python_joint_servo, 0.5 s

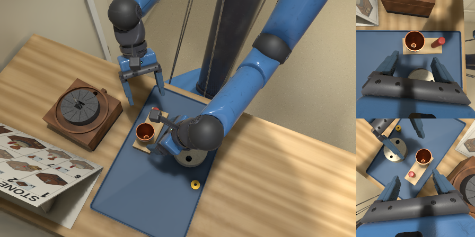R joints -19 -6 118 19 -85 147, 439 -16 161, 31 45 -84, 82 -57 0, 81. L joints -3 10 92 31 -98 99, 500 82 113, 2 -51 -86, -100 -1 -1, 83. Torso joints 792. Base. Camera 703 234 805, -36 -19 -91, -56 82 5
right.servo_j([-0.331, -0.105, 2.065, 0.331, -1.485, 2.559])
right.gripper.move(0.081)
left.servo_j([-0.046, 0.173, 1.606, 0.541, -1.710, 1.724])
left.gripper.move(0.083)
torso.move(0.792)
base.move(0.000, 0.000, 0.000)

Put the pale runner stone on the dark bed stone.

right.servo_j([-0.628, -0.046, 1.765, 0.228, -1.155, 2.742])
left.servo_j([0.286, 0.081, 1.584, 0.595, -1.763, 1.443])
left.gripper.move(0.080)
